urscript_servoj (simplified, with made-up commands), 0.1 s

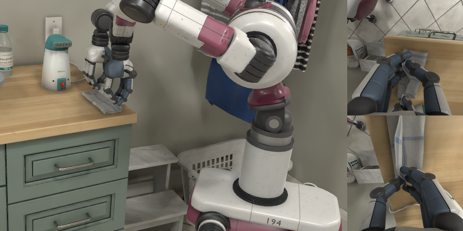R joints 138 -6 25 72 158 49 168, 676 -41 843, 5 5 -100, 71 71 7, 0, tips 0 -10 145, 23 -1 145, 0 6 149, -23 -1 145. L joints 135 16 51 101 -66 -58 -66, 559 66 842, -1 0 -100, 71 71 -1, 0, tips 0 9 145, 23 4 145, 0 -7 149, -23 4 145. Torso joints 120. Camera 102 1628 1482, 15 -91 -39, -97 -20 10
right: servoj([2.4113, -0.1070, 0.4428, 1.2603, 2.7498, 0.8477, 2.9269])
right: rq_move(255)
right: set_thumb([0.000, -0.010, 0.145])
right: set_index([0.023, -0.001, 0.145])
right: set_middle([0.000, 0.006, 0.149])
right: set_ring([-0.023, -0.001, 0.145])
left: servoj([2.3511, 0.2754, 0.8948, 1.7622, -1.1447, -1.0058, -1.1555])
left: rq_move(255)
left: set_thumb([0.000, 0.009, 0.145])
left: set_index([0.023, 0.004, 0.145])
left: set_middle([0.000, -0.007, 0.149])
left: set_ring([-0.023, 0.004, 0.145])
set_torso([0.120])

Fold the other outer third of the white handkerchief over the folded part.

right: servoj([2.3387, -0.1383, 0.4684, 1.1303, 2.7052, 0.9593, 2.9502])
right: set_thumb([0.000, 0.000, 0.141])
right: set_middle([0.000, -0.005, 0.144])
left: servoj([2.3100, 0.3175, 0.9036, 1.7276, -1.1213, -1.0034, -1.2293])
left: set_thumb([0.000, -0.002, 0.141])
left: set_index([0.023, 0.005, 0.145])
left: set_middle([0.000, 0.004, 0.144])
left: set_ring([-0.023, 0.005, 0.145])
set_torso([0.119])
